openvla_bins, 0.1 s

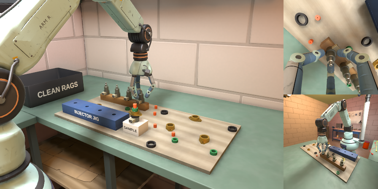R -3 0 984, 1 95 33, -97 -6 23, 32, tips 0 -24 146, 21 12 147, -21 12 147. Base. Camera 398, -2 -94 -33

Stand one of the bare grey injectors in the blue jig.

128 128 128 128 128 128 57 128 128 128 128 128 128 128 128 128 128 128 128
